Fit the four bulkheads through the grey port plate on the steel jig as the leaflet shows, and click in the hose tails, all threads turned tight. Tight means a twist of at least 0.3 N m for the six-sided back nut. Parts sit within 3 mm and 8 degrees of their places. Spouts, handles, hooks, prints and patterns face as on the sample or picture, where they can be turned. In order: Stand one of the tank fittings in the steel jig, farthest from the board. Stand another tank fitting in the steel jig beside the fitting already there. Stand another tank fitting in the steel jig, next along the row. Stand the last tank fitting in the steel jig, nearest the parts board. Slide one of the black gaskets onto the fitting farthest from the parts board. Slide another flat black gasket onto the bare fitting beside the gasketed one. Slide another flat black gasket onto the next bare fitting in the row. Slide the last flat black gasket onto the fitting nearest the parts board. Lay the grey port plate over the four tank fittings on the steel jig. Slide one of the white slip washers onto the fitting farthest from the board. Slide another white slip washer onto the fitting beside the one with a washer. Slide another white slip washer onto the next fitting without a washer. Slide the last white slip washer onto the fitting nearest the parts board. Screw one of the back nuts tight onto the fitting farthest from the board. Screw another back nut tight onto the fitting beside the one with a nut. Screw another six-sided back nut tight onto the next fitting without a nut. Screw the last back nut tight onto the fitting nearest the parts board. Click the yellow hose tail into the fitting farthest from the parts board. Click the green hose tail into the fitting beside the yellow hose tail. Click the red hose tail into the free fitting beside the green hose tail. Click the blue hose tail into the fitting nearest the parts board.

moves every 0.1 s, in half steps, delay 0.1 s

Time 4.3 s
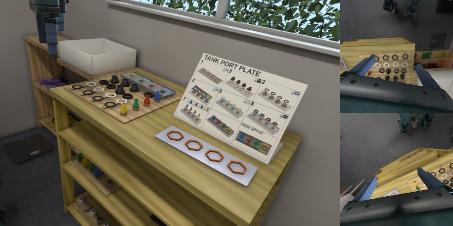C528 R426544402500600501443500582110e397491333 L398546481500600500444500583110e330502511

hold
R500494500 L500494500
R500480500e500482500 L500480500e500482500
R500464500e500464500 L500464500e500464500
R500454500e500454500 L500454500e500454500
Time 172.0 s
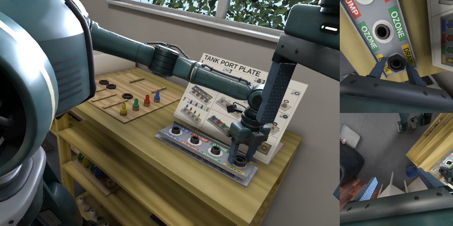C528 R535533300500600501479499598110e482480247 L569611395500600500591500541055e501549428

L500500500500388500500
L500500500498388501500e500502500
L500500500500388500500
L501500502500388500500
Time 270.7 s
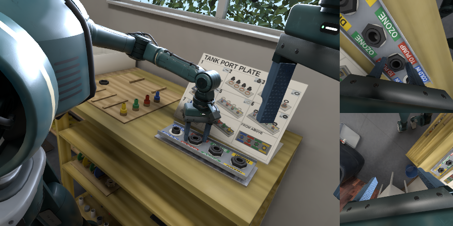C528 R535533300500600501479499598110e482480247 L535612419500600500401500486055e477550466

hold
L500500500500500500481
hold
hold
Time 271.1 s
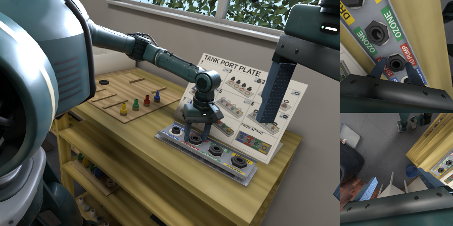C528 R535533300500600501479500598110e482480247 L536613419500600500402500481051e477550466

hold
hold
L500500500500500500492
L500500500500524500500
L500500500502566499500e503488501
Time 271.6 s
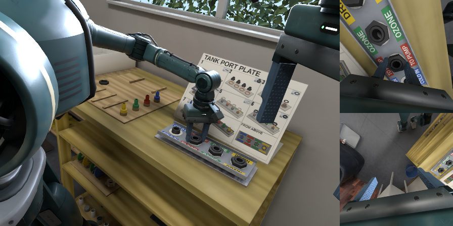C528 R535533300500600501479500598110e482480247 L536613419500600500402500481043e477550466

L500500500502598499500
L500500500500608500500
L500500500500608500500
L500500500500608500500e502486504
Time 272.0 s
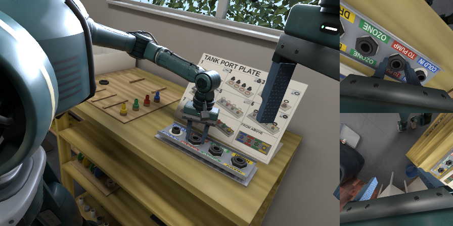C528 R535533300500600501479500598110e482480247 L536613419500600500408500540043e477549466

L500500500500610500500
L500500500500610500500
L500500500502610499500
L500500500502608499500
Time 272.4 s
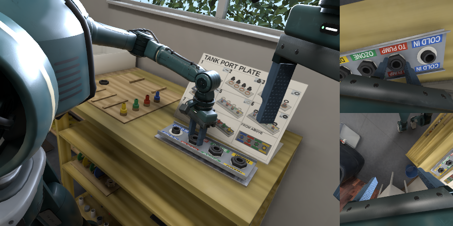C528 R535533300500600501479499598110e482480247 L536613419500600500463500593043e478547467

L500500500502608499500e503488501
L500500500500610500500
L500500500500610500500
L500500500502610499500
